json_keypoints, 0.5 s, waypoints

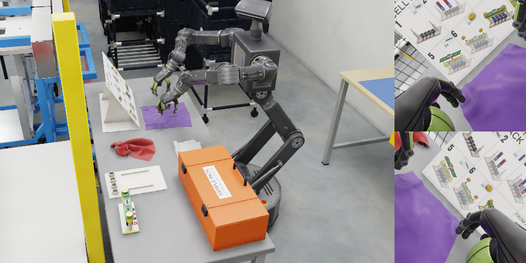R 508 -93 89, 1 0 -100, 98 19 1, 51, tips 15 14 124, 23 80 125, 6 80 125, -10 40 66, -21 39 59. L 512 114 91, -1 -1 -100, -98 19 1, 51, tips 15 -14 124, 24 -80 125, 7 -80 126, -10 -40 66, -22 -39 59. Base. Camera 888 2026 1257, -23 -80 -55, -97 25 3
{"right": {"points": [506.6, -92.4, 209.0, 472.7, -99.7, 88.7, 542.4, -85.9, 89.2], "thumb": [14.9, 13.8, 124.2], "index": [23.5, 79.9, 125.0], "middle": [6.5, 79.7, 125.2], "ring": [-10.1, 39.9, 65.9], "little": [-21.4, 38.8, 59.2]}, "left": {"points": [513.3, 115.2, 211.0, 477.6, 121.0, 91.2, 547.1, 107.6, 90.8], "thumb": [15.2, -13.9, 124.3], "index": [23.9, -79.7, 125.4], "middle": [6.6, -79.6, 125.5], "ring": [-10.1, -40.0, 65.7], "little": [-21.6, -38.9, 59.4]}, "base": [0.0, 0.0, 0.000]}

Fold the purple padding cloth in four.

{"right": {"points": [510.2, -83.0, 135.7, 477.1, -89.0, 15.3, 545.8, -76.0, 16.1], "thumb": [15.0, 14.2, 124.2], "index": [23.4, 79.5, 125.0], "ring": [-10.1, 39.9, 66.0], "little": [-21.2, 38.8, 59.3]}, "left": {"points": [518.3, 111.6, 138.8, 483.2, 117.5, 18.8, 553.2, 105.0, 18.8], "thumb": [15.0, -14.6, 124.3], "index": [23.9, -79.4, 125.4], "middle": [6.7, -79.3, 125.5], "ring": [-10.3, -40.1, 65.7], "little": [-21.0, -39.1, 59.1]}, "base": [0.2, 0.0, 0.000]}
